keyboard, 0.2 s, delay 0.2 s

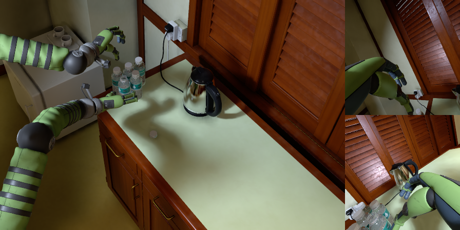R -171 1363 1265, 22 52 82, 97 -13 -18, 72, tips 15 -2 144, 23 84 144, 6 85 144. L -166 1093 1235, 34 79 52, -24 60 -76, 48, tips 16 -10 146, 23 -72 144, 6 -73 143. Camera 2317, 2 76 65, 100 -3 0

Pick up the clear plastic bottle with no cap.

R> a1 f5 w6 x1 L> d2 f1 j1 x1
